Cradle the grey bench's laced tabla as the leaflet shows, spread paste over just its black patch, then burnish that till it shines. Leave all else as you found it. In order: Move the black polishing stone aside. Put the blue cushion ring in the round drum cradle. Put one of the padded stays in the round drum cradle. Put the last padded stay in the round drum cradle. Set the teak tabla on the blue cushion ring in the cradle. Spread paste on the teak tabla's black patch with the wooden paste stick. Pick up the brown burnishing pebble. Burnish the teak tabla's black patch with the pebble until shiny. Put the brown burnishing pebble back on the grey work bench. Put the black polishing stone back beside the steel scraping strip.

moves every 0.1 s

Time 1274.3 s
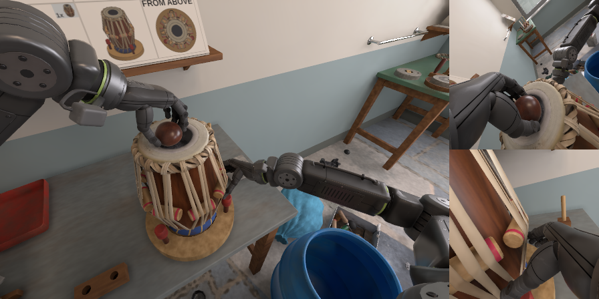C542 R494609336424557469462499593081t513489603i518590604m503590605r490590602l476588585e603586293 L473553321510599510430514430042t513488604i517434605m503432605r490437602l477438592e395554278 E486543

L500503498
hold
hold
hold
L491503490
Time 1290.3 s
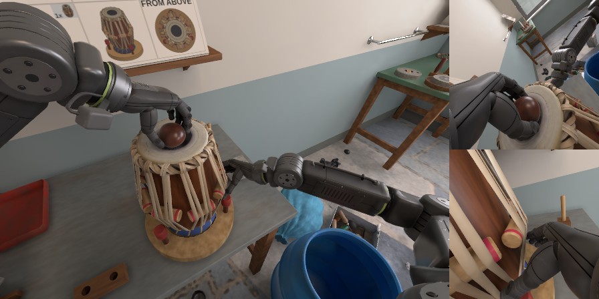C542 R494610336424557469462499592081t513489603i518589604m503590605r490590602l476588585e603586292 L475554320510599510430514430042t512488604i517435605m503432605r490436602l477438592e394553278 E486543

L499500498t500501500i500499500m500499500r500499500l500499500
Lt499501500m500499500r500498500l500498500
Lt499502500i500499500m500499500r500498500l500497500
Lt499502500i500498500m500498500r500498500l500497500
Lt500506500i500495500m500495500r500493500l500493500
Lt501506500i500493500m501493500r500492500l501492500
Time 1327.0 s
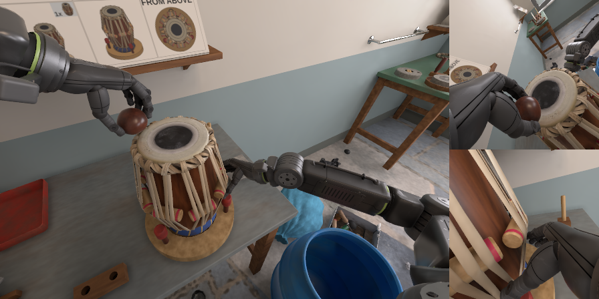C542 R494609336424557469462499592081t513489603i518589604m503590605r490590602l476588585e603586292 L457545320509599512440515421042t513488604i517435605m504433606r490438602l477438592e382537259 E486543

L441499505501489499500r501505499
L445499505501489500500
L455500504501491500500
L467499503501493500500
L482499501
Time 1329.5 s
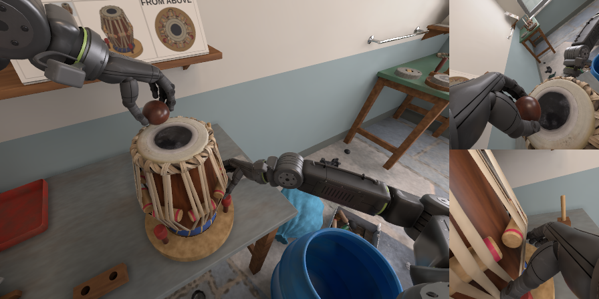C542 R494609336424557469462500593081t513489603i518589604m503590605r490590602l476588585e603586292 L469546327509599510431513429042t513488604i517435605m504432606r490437602l477438592e390534269 E486543

L506517499
L501515498
L499512499
hold
L500502499
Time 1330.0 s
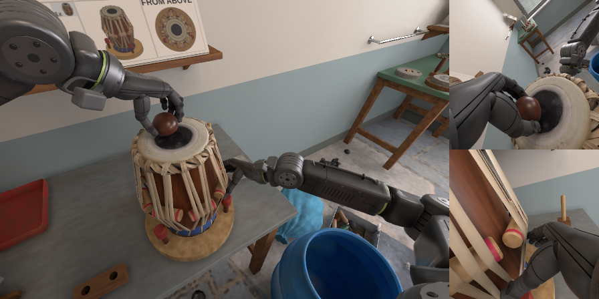C542 R494609336424557469462499592081t513489603i518589604m503590605r490590602l476588585e603586292 L471553328510599510430514430042t513488604i517435605m504432606r490437602l477438592e390536270 E486543

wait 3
Lm500511498
L499499499
hold
hold
L499500498
L499501498
hold
L500502499
L490502490499500500500
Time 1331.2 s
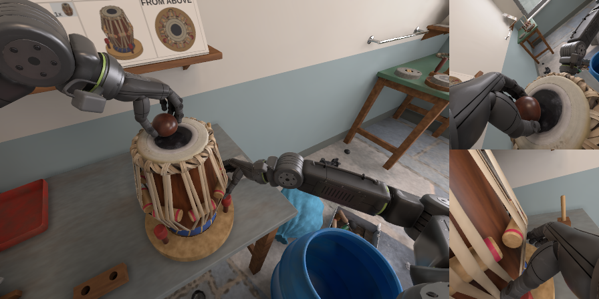C542 R494609336424557469462499592081t513489603i518589604m503590605r490590602l476588585e603586292 L470553328510599510430514430042t513488604i517435605m503432606r490437602l477438592e389537270 E486543

L474502475
L476502478
L500501501
L528501528
L546502545
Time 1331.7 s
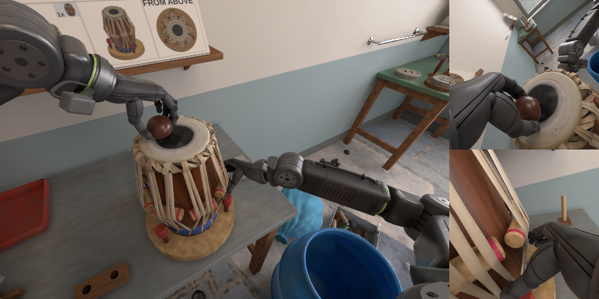C542 R494609336424557469462499593081t513489603i518590604m503590605r490590602l476588585e603586293 L470553328510599509430514430042t513488604i517435605m503432606r490437602l477438592e388538269 E486543

L534502532
L503502500
L472502471
L455501454
Lt501467490i500518497m500512497
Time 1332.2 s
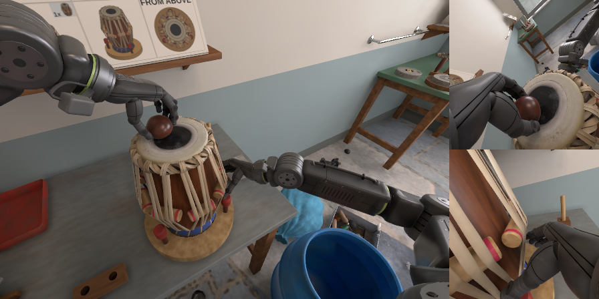C542 R494609336424557469462499592081t513489603i518589604m503590605r490590602l476588585e603586292 L466553324510599510430514430042t513488604i517435605m503432606r490437602l477438592e388539268 E486543

L497501496
L527502527
L545502544
hold
L504502501
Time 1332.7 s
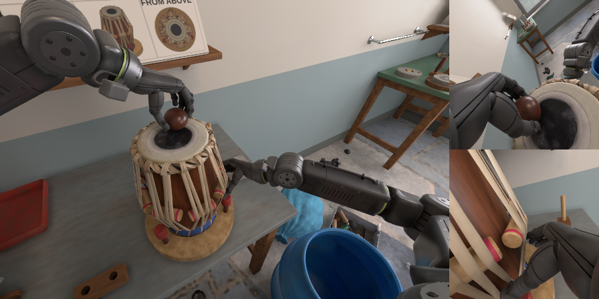C542 R494609336424557469462500593081t513489603i518589604m503590605r490590602l476588585e602586292 L475553333509599509430513430042t513488604i517435605m503432605r490437602l477438592e394538275 E486543

L474502473
L456502456
L466502466
L495501495
L525501524
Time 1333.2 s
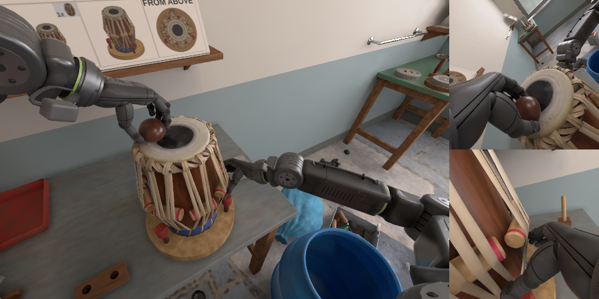C542 R494609336424557469462499593081t513489603i518590604m503590605r490590602l476588585e604586293 L466553325510599510430514430042t513488604i517435606m503432605r490437602l477438592e386541266 E486543

L544502542
L534502531
L505502503
L475502475
L457502458
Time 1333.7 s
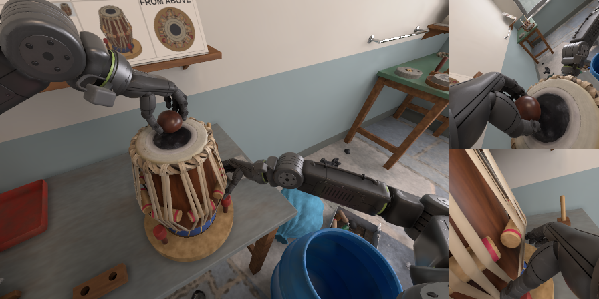C542 R494609336424557469462499592081t513489603i518589604m503590605r490590602l476588585e602586292 L470553328510599510430514430042t513488604i517435606m503432605r490437602l477438592e391540273 E486543

L466502466
L494502494
L524501523
L543502541
L534502531
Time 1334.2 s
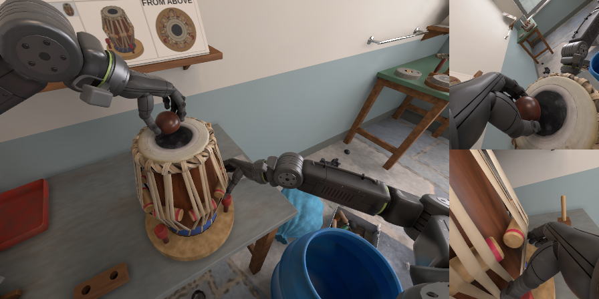C542 R494609336424557469462500593081t513489603i518590604m503590605r490590602l476588585e603586293 L473553332510599509430513430042t513488604i517435606m503432605r490437602l477438592e391541273 E486543

L506502504
L486502485
L483502483
hold
hold
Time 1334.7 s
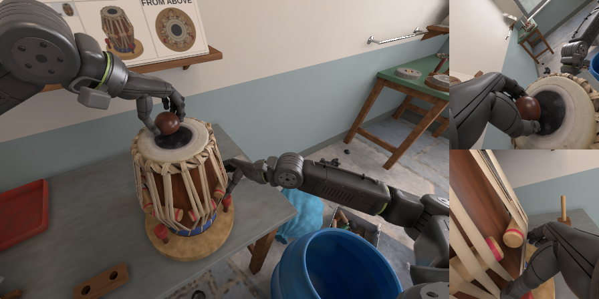C542 R494609336424557469462499592081t513489603i518589604m503590605r490590602l476588585e603586293 L471553329510599510430514430042t513488604i517435606m503432605r490437602l477438592e391541273 E486543

hold
L497502496
L483502482
L471502471
L483502483
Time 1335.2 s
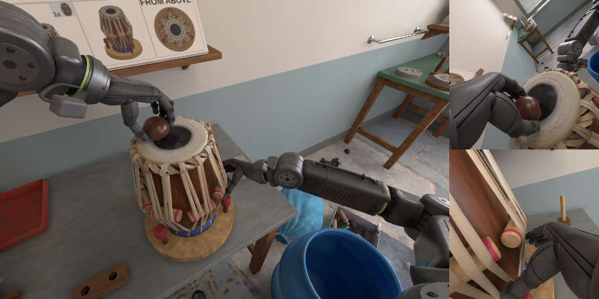C542 R494609336424557469462499592081t513489603i518589604m503590605r490590602l476588585e603586292 L465553323510599510430514430042t513488604i517435606m503432605r490437602l477438592e387542268 E486543

L508502507500501500500
L533502532
L542502540
L522502520
L493502491
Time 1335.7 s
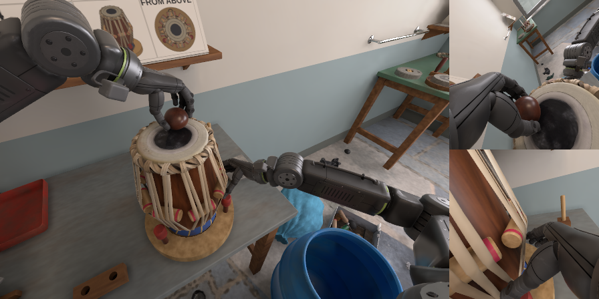C542 R494609336424557469462500593081t513489603i518590604m503590605r490590602l476588585e602586292 L475553333510599509429513431042t513488604i517435606m503432605r490437602l477438592e395541277 E486543

L467502466
L458502459
L478502478
L506502506
L532502531
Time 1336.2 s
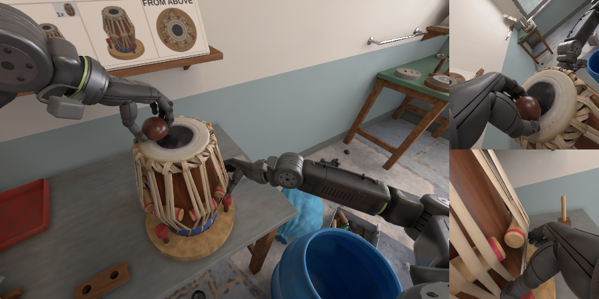C542 R494609336424557469462499593081t513489603i518590604m503590605r490590602l476588585e603586293 L467553326510599510429514431042t513488604i517435606m503432605r490437602l477438592e387544269 E486543

L541502539
L522503520
L495502493
L469502468
L459502460
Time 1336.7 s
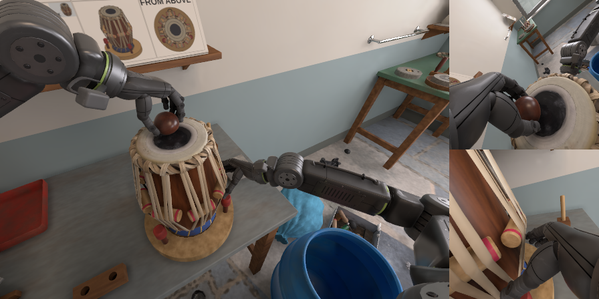C542 R494609336424557469462499592081t513489603i518589604m503590605r490590602l476588585e602586292 L471553329510599510429514431042t513488604i517435606m503432605r490437602l477438592e391543273 E486543

L477502477
L505502505
L532502530
L541502539
L522502520
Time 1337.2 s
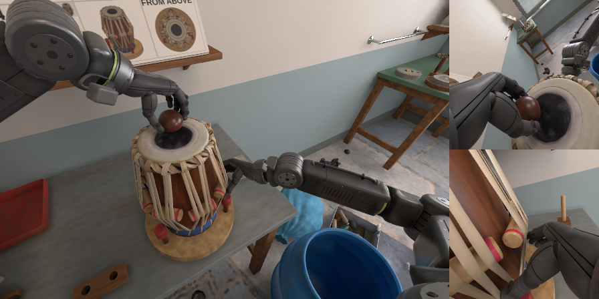C542 R494609336424557469462500593081t513489603i518589604m503590605r490590602l476588585e603586293 L474553333510599509429513431042t513488604i517435606m503432605r490437602l477438592e393543276 E486543

L495503493
L469502469
L460502460
L477502477
L504502503
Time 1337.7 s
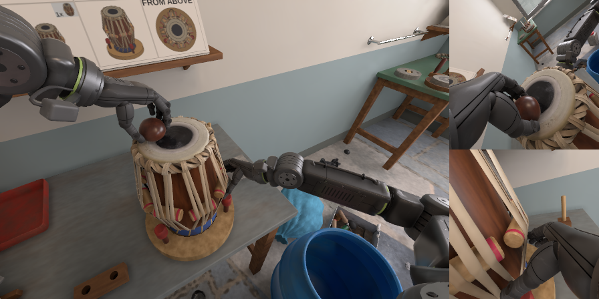C542 R494609336424557469462499592081t513489603i518590604m503590605r490590602l476588585e603586293 L465553324510599511430515431042t513488604i517435606m503432605r490437602l477438592e387545269 E486543

L529502529
L539502538
L523503521
L498503495
L472502471
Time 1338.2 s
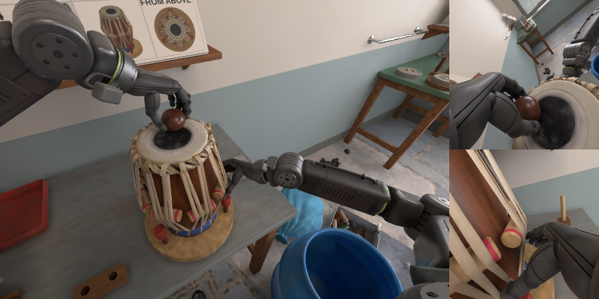C542 R494609336424557469462499592081t513489603i518589604m503590605r490590602l476588585e602586292 L472553331510599510429514431041t513487604i517435606m503432605r490437602l477438592e394544276 E486543

L461502461
L476502476
L501502501
L527502527
L538502537
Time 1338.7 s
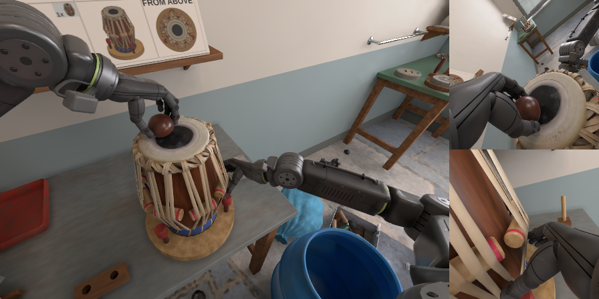C542 R494609336424557469462499593081t513489603i518590604m503590605r490590602l476588585e603586293 L470553329510599509429514431042t513488604i517435606m503432605r490437602l477438592e390546273 E486543

L524502522
L500502497
L473502473
L462502462
L475502476
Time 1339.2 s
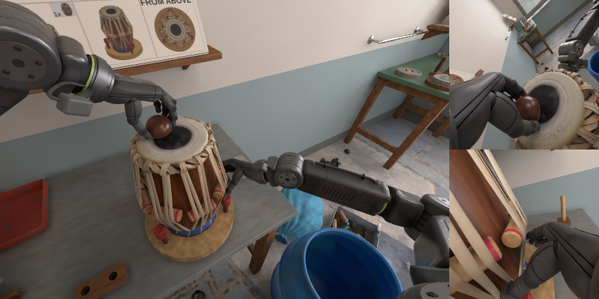C542 R494609336424557469462499592081t513489603i518589604m503590605r490590602l476588585e603586293 L466553325510599510430515431041t513488604i517435606m503432605r490437602l477438592e389546271 E486543

L500501500
L527502525
L538502536
L524503522
L500502498
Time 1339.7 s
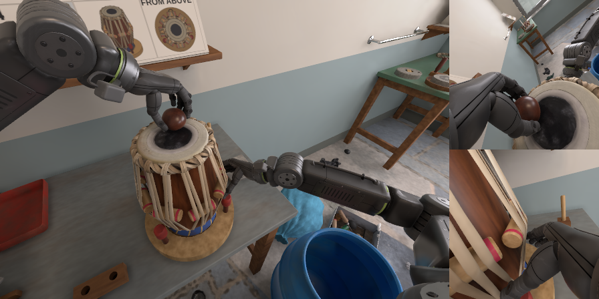C542 R494609336424557469462499593081t513489603i518589604m503590605r490590602l476588585e602586292 L474553333510599509429513431041t513488604i517435606m503432605r490437602l477438592e395546278 E486543

L474502474
L463502463
L475502475
L499502498
L525502524
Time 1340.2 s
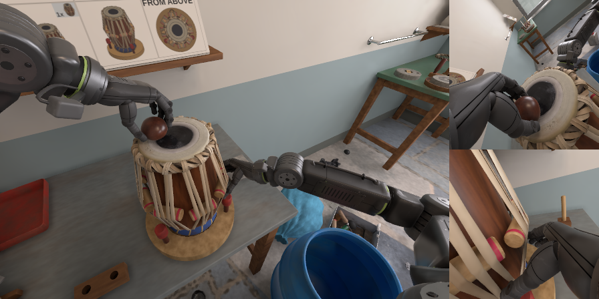C542 R494609336424557469462499593081t513489603i518590604m503590605r490590602l476588585e603586293 L467553326510599510429514431041t513488604i517435606m503432605r490437602l477438592e388548271 E486543

L537502535t500467490i499517496m502512498r501505499
L524502522
L503502501
L491502490
hold
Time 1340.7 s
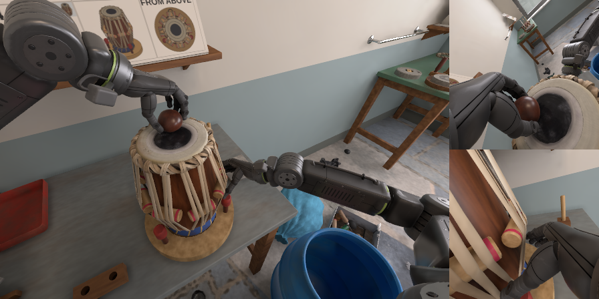C542 R494609336424557469462499592081t513489603i518589604m503590605r490590602l476588585e603586292 L472553331510599510429514431042t511488604i517435605m504432606r490436602l477438592e394547277 E486543

L495502495
hold
Lt503467490m500512497r501505500
hold
L499501498e498497498
Lt502475494i499513497m500510498r500504499e499494498
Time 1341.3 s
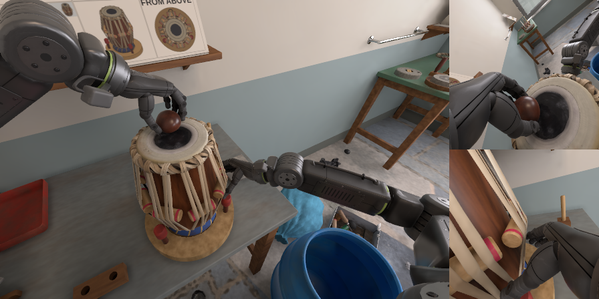C542 R494609336424557469462499592081t513489603i518589604m503590605r490590602l476588585e603586293 L471553330510599510429514431042t512487604i517435605m504432606r490436603l477438592e393547276 E486543

Lt500491499i500505499m500503499r500502500
Lt500501500i500499500m500499500r500499500l500499500
Lt500502500i500499500l500498500
Lt500502500i500499500m500499500r501498500l500497500
Lt500502500i500498500m500498500r500498500l500497500
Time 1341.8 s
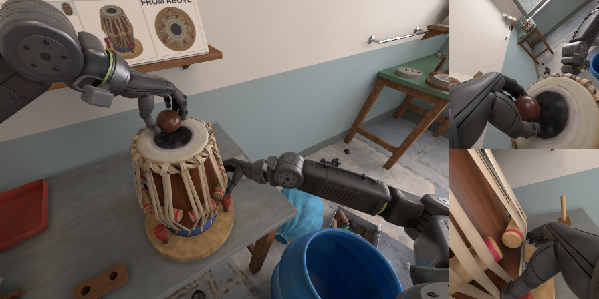C542 R494609336424557469462499592081t513489603i518589604m503590605r490590602l476588585e603586292 L471553330510599510429514431046t512490604i518432605m504429606r489434603l477436592e393545275 E486543

L499500499t500506500i500495500m500495500r500493500l500493500
Lt500507500i500492500m500492500r500492499l501491500
Lt501504500i500495500m500495500
Li500499500m500500499r500498499
Lt501499500m500504500
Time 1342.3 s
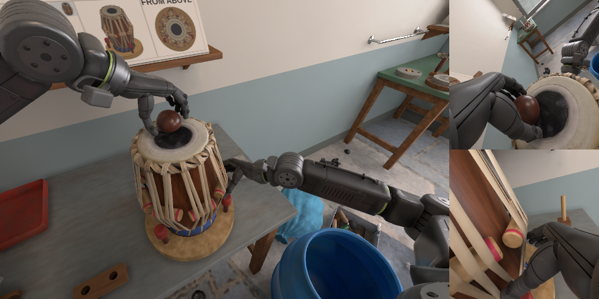C542 R494609336424557469462499592081t513489603i518589604m503590605r490590602l476588585e603586292 L471553330510599510429514431059t512496604i518426605m504423606r490426602l477426592e393545275 E486543

Lm500504500l500499500
hold
Ll499499500
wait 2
L500498500500499500500
L500497501e500493499
L500497501
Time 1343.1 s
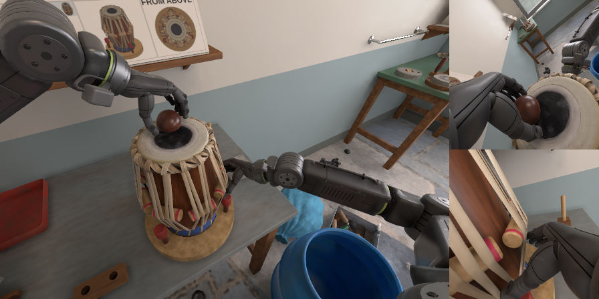C542 R494609336424557469462499592081t513489603i518589604m503590605r490590602l476588585e603586292 L471553331510599510430514430055t513495604i518427605m504427606r489426602l476425592e393545275 E486543

hold
hold
hold
Lt500496500i500502500m500503500r500503500l501503500
Lt500494500i500504500m500505500r500505500l501505500
Li500505500m500505500r500505500
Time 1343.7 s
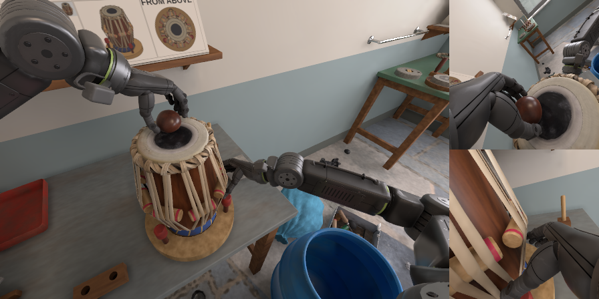C542 R494609336424557469462499592081t513489603i518589604m503590605r490590602l476588585e603586292 L471553331510599510430514430049t513491604i518429605m504430606r489430602l477429592e393543275 E486543

Lt500495500i500505500m500505500r500505500l500504500
Lt500501500i500505500m500505500r500505500l500504500
Lt500501500i500505500m500500499r500505500l500504500
Li500505500r500505500l500504500
Lt500487499m500503499l500503500
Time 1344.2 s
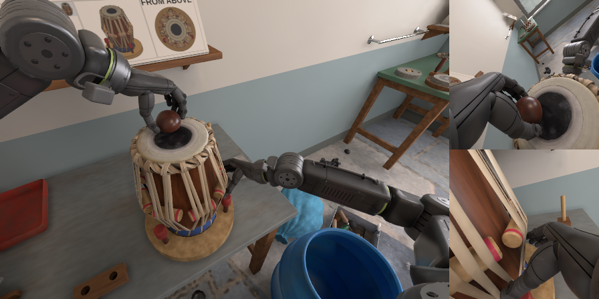C542 R494609336424557469462499592081t513489603i518589604m503590605r490590602l476588585e603586292 L471553331510599510430514430047t513492604i518434606m504432605r489436602l477434592e393543275 E486543

Lt502473495i500510498m500508499
Lt503464490i499516496m500510498
Lt503467491m500510498r500504499
Lt502467491i499519496m500513498l500502500
hold
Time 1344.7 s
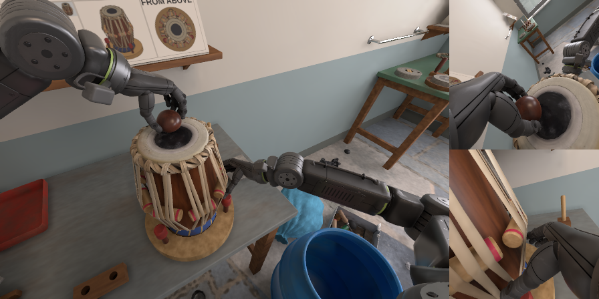C542 R494609336424557469462499592081t513489603i518589604m503590605r490590602l476588585e603586292 L471553331510599510430514430042t514488604i517434605m503432605r489438602l477436592e393543275 E486543

Lt501471493i500517497m501512498
Lt500477495i500513498m501510498r501503500
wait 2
L500501499t499476495
L500502499
hold
L497503496t500472493i499515497
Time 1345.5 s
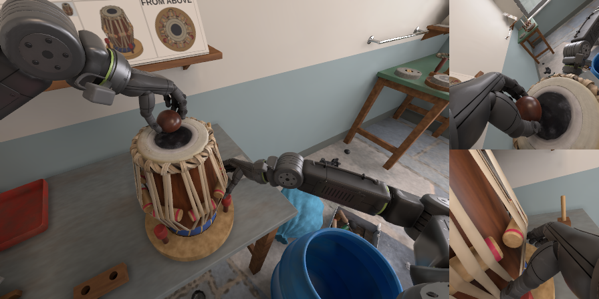C542 R494609336424557469462499592081t513489603i518589604m503590605r490590602l476588585e603586293 L471553331510599510430514430042t513489604i518435605m503433605r490438602l477438592e393544275 E486543

L483502483t501469492i499516497m500511498r500504499
L471502470t501467490i499518496m500512497
L478502478500500500500m500513497
L499502498
L524502523m501513497
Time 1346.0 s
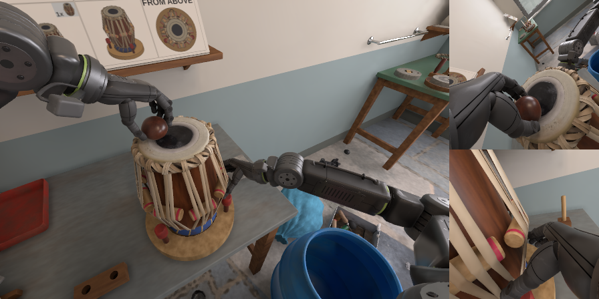C542 R494609336424557469462499593081t513489603i518590604m503590605r490590602l476588585e603586293 L467553326510599510430515430042t513488604i518435605m503433605r489438602l477438592e388545270 E486543

L537503536
L525503523
L501503500
L475502475
L463502463
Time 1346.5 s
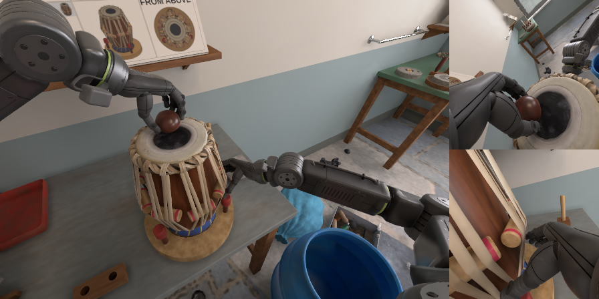C542 R494609336424557469462499592081t513489603i518589604m503590605r490590602l476588585e602586292 L469553329510599510430514430042t513488604i518435605m503432605r489438602l477438592e392545274 E486543

L475502475
L497502497
L524502523
L537502535
L526503523
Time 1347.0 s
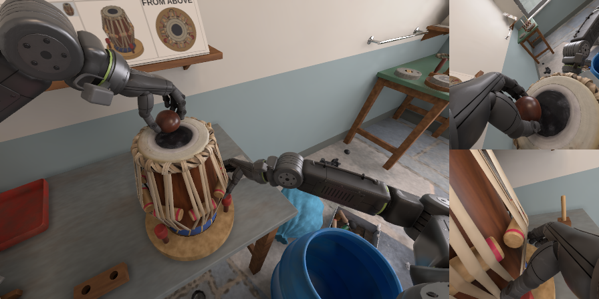C542 R494609336424557469462499593081t513489603i518590604m503590605r490590602l476588585e603586293 L473553332510599510430514430042t513488604i518435605m503433605r489438602l477438592e393545276 E486543

L503503501
L477503476
L464502464
L474502475
L495502496
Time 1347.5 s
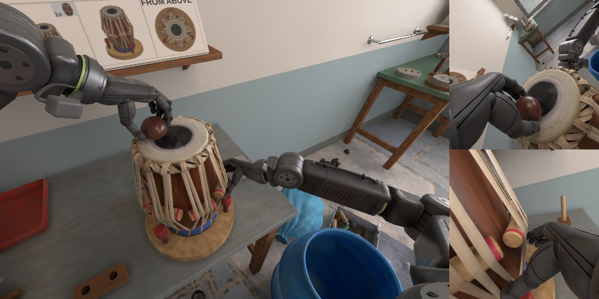C542 R494609336424557469462499592081t513489603i518590604m503590605r490590602l476588585e603586293 L465553325510599511430515430042t513488604i518435605m503432605r489438602l477438592e388547270 E486543

L522502521
L535503534
L526503524
L505503503
L479502478
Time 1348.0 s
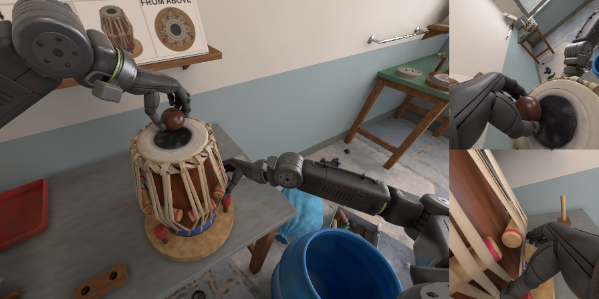C542 R494609336424557469462499592081t513489603i518589604m503590605r490590602l476588585e602586292 L472553332510599510430514430042t513488604i518435605m503432605r489438602l477438592e394545277 E486543

L465502465
L473502474
L494503494
L520503519
L534503533
